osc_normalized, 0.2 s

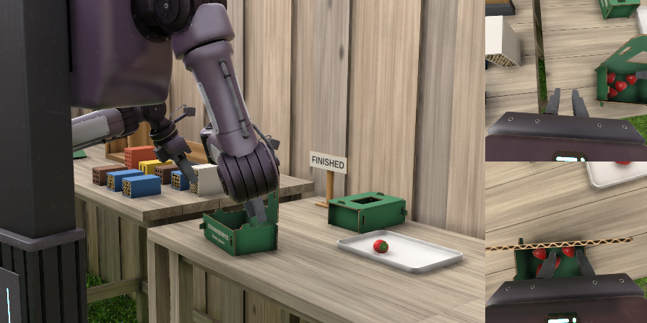R 402 -99 80, 29 -11 -95, -38 -92 -1, 39. L 426 138 131, 46 -20 -87, -40 -92 0, 22. Base. Camera -759 -1068 480, 74 65 -18, 66 -75 0

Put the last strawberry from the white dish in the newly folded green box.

[-0.174, -0.149, 0.091, 0.020, 0.016, 0.159, 0.19, 0.001, 0.002, -0.001, 0.000, 0.000, 0.000, 0.59, 0.000, 0.000, 0.000]
